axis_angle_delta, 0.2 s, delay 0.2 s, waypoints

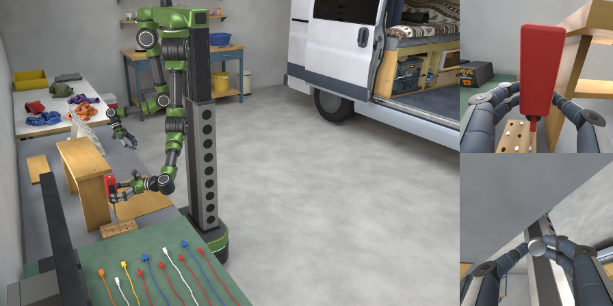R 250 -220 72, -51 25 -82, -60 -79 13, 20, tips 0 -19 144, 12 18 145, -12 18 145. L 527 507 192, 100 0 -9, 0 -100 0, 35, tips 0 25 144, 12 -26 146, -12 -27 146. Base. Camera 731 1966 1045, -43 -79 -43, -88 48 -1

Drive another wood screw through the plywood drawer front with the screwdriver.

right position: 0.0 0.0 0.0; rotation: 0.76 0.38 -0.52 0.5; gripper: 0.5; thumb: 0.0 4.1 -2.6; index: 0.0 -3.3 -1.7; middle: 0.0 -3.4 -1.9
left position: -0.1 0.0 -0.9; rotation: 0.76 0.30 -0.57 0.4; gripper: 2.0; thumb: 0.0 -4.2 -2.5; index: 0.0 3.6 -1.6; middle: 0.0 3.6 -1.6
base: 0.0 0.0 0.0
